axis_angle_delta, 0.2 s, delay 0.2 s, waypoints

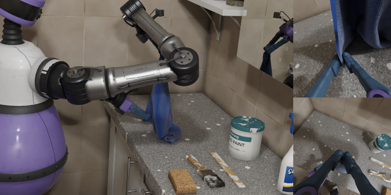R 471 -337 1237, 58 -33 -74, -55 -83 -6, 2. L 494 -276 949, 52 -67 -53, -79 -61 0, 2. Camera -1140 -1096 1674, 84 42 -33, 47 -88 7

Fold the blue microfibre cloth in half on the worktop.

right position: 0.1 -0.1 -0.1; rotation: -0.20 0.96 0.21 0.8; gripper: 0.0
left position: -0.1 -0.1 0.2; gripper: 0.0
